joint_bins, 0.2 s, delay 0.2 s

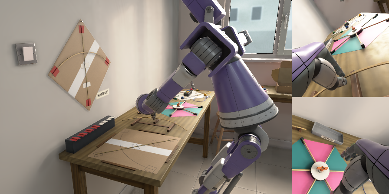R joints 83 109 -91 124 -139 40 -110, 335 -484 195, 0 0 -100, 89 -45 0, 96, tips 15 -12 123, 21 106 124, 4 106 125, -13 107 122. L joints 63 3 -69 58 90 -33 -58, 468 -183 31, 3 -34 -94, -20 92 -34, 0, tips 15 -37 124, 17 -52 126, 6 -43 72, -10 -40 64. Torso joints 467. Base. Camera -157 1078 561, 46 -85 -27, -88 -47 -2

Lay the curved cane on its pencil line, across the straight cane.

128 128 128 128 128 128 128 255 128 128 128 128 128 128 128 128 128 128 128 128 131 132 126 138 123 126 139 0 128 129 128 129 129 127 128 128 127 128 128 127 128 128 128 128
